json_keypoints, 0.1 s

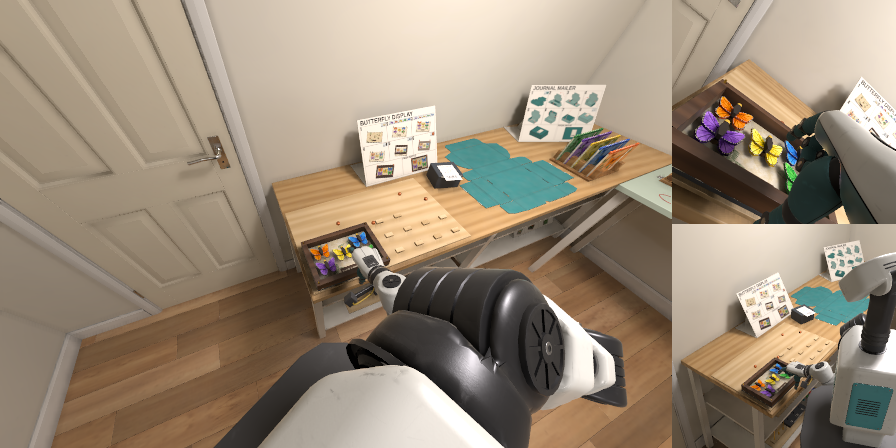R 277 -390 81, 36 -18 -91, 83 -38 40, 67, tips 15 -9 124, 15 102 124, 6 44 75, -10 40 66, -22 39 60. Base. Head -46 49. Camera 43 -61 739, 46 -47 -75, -72 -70 0
{"arm": {"points": [233.5, -368.8, 190.8, 241.3, -373.4, 63.5, 313.3, -406.4, 98.6], "thumb": [15.3, -8.9, 123.7], "index": [15.3, 101.6, 124.4], "middle": [5.8, 43.8, 74.8], "ring": [-10.2, 40.0, 66.4], "little": [-21.7, 38.8, 59.9]}, "base": [0.0, 0.0, 0.000], "head": [-0.800, 0.849]}

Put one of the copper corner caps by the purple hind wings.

{"arm": {"points": [253.8, -394.6, 188.6, 262.1, -399.2, 64.5, 318.3, -424.9, 86.6], "thumb": [15.3, 5.1, 121.7], "index": [15.3, 86.6, 119.4], "middle": [5.8, 43.8, 74.7], "ring": [-10.3, 39.9, 66.3], "little": [-21.4, 38.8, 60.0]}, "base": [0.0, -0.1, 0.000]}
